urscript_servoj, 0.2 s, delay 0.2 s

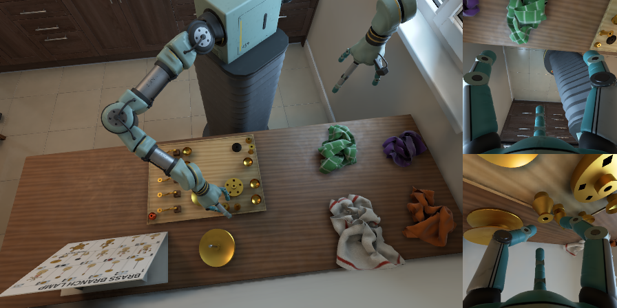R joints 40 82 -68 100 -117 37 134, 470 -492 91, 52 13 -85, 40 84 37, 54, tips 0 -15 147, 39 23 147, -39 22 147. L joints 110 29 -89 99 -112 121 -60, 471 113 397, 0 0 -100, 0 -100 0, 142, tips 0 82 147, 71 -41 147, -71 -41 147. Torso joints 466. Base. Camera 623 -553 1010, -31 25 -92, 66 75 -2
servoj([0.7021, 1.4298, -1.1834, 1.7429, -2.0449, 0.6538, 2.3309]) # right
rq_move(158) # right
set_thumb([0.000, -0.015, 0.147]) # right
set_index([0.039, 0.023, 0.147]) # right
set_middle([-0.039, 0.022, 0.147]) # right
servoj([1.9205, 0.5017, -1.5462, 1.7291, -1.9622, 2.1142, -1.0404]) # left
rq_move(0) # left
set_thumb([0.000, 0.082, 0.147]) # left
set_index([0.071, -0.041, 0.147]) # left
set_middle([-0.071, -0.041, 0.147]) # left
set_torso([0.466])
set_base([0.000, 0.000, 0.0000])

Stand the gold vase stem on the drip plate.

servoj([0.6596, 1.3919, -1.1929, 1.7067, -2.0808, 0.5999, 2.3707]) # right
set_middle([-0.038, 0.022, 0.147]) # right
